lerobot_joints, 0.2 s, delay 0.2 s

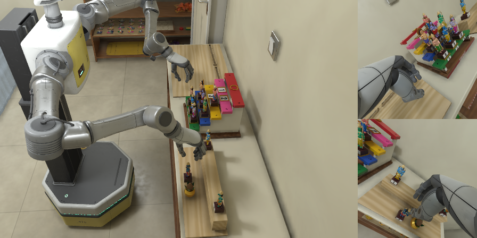R joints 53 90 -60 117 65 -49 46, 628 -432 161, 0 0 -100, 99 10 0, 28, tips 15 29 134, 25 73 135, 7 73 135, -11 73 131. L joints 76 64 -99 132 15 -59 97, 589 122 102, 20 -7 -98, -93 31 -21, 27, tips 15 -29 134, 25 -72 135, 6 -73 135, -11 -73 131. Torso joints 669. Base. Camera 605 -1190 1045, -2 73 -68, 100 4 1
{"right_j1.pos": 53.2, "right_j2.pos": 90.4, "right_j3.pos": -60.0, "right_j4.pos": 116.9, "right_j5.pos": 65.3, "right_j6.pos": -49.0, "right_j7.pos": 46.0, "right_grip.pos": 27, "right_thumb_x.pos": 14.9, "right_thumb_y.pos": 28.5, "right_thumb_z.pos": 134.0, "right_index_x.pos": 24.8, "right_index_y.pos": 72.6, "right_index_z.pos": 135.4, "right_middle_x.pos": 7.0, "right_middle_y.pos": 73.3, "right_middle_z.pos": 135.1, "right_ring_x.pos": -11.2, "right_ring_y.pos": 73.1, "right_ring_z.pos": 131.1, "left_j1.pos": 76.4, "left_j2.pos": 63.6, "left_j3.pos": -99.4, "left_j4.pos": 131.8, "left_j5.pos": 14.7, "left_j6.pos": -58.5, "left_j7.pos": 97.2, "left_grip.pos": 26, "left_thumb_x.pos": 15.0, "left_thumb_y.pos": -28.9, "left_thumb_z.pos": 134.0, "left_index_x.pos": 24.7, "left_index_y.pos": -72.4, "left_index_z.pos": 135.4, "left_middle_x.pos": 6.4, "left_middle_y.pos": -72.8, "left_middle_z.pos": 135.1, "left_ring_x.pos": -11.5, "left_ring_y.pos": -73.2, "left_ring_z.pos": 131.2, "t1.pos": 668.6, "forward.pos": 0.0, "left.pos": 0.0, "turn_left.pos": 0.0}

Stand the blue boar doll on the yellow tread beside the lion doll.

{"right_j1.pos": 51.5, "right_j2.pos": 90.5, "right_j3.pos": -63.2, "right_j4.pos": 116.1, "right_j5.pos": 62.1, "right_j6.pos": -44.9, "right_j7.pos": 47.1, "right_grip.pos": 27, "right_thumb_x.pos": 14.5, "right_thumb_y.pos": 28.0, "right_thumb_z.pos": 134.5, "right_index_x.pos": 24.7, "right_index_y.pos": 72.9, "right_index_z.pos": 135.1, "right_middle_x.pos": 7.0, "right_middle_y.pos": 73.3, "right_middle_z.pos": 135.1, "right_ring_x.pos": -11.2, "right_ring_y.pos": 73.1, "right_ring_z.pos": 131.0, "left_j1.pos": 76.4, "left_j2.pos": 63.6, "left_j3.pos": -99.4, "left_j4.pos": 131.8, "left_j5.pos": 14.7, "left_j6.pos": -58.6, "left_j7.pos": 97.2, "left_grip.pos": 26, "left_thumb_x.pos": 14.7, "left_thumb_y.pos": -28.2, "left_thumb_z.pos": 134.1, "left_index_x.pos": 24.7, "left_index_y.pos": -71.9, "left_index_z.pos": 135.6, "left_middle_x.pos": 6.4, "left_middle_y.pos": -72.0, "left_middle_z.pos": 135.6, "left_ring_x.pos": -11.5, "left_ring_y.pos": -73.2, "left_ring_z.pos": 131.2, "t1.pos": 668.8, "forward.pos": 0.0, "left.pos": 0.0, "turn_left.pos": 0.0}
